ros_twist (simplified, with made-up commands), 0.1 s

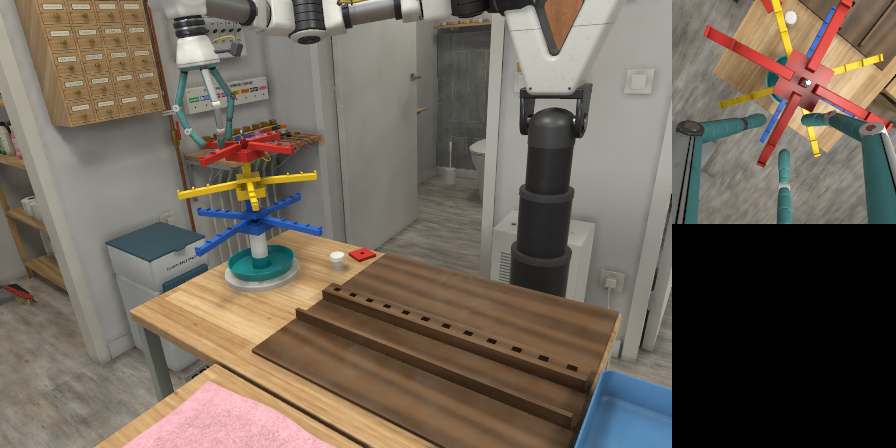R 545 -531 1157, -4 5 -100, 99 11 -3, 49, tips 0 -31 200, 27 16 199, -26 16 199. Base. Camera 1140 268 1339, -71 -59 -38, -61 79 -7

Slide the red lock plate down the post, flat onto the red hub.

twist: {linear: {x: -0.037, y: 0.032, z: 0.103}, angular: {x: -0.06, y: -0.04, z: 0.61}}
gripper: {position: 0.050}
thumb: {thumb_x: 0.000, thumb_y: 0.000, thumb_z: 0.000}
index: {index_x: 0.000, index_y: 0.000, index_z: 0.000}
middle: {middle_x: 0.000, middle_y: 0.000, middle_z: 0.000}
cmd_vel: {linear: {x: 0.000, y: 0.000}, angular: {z: 0.00}}
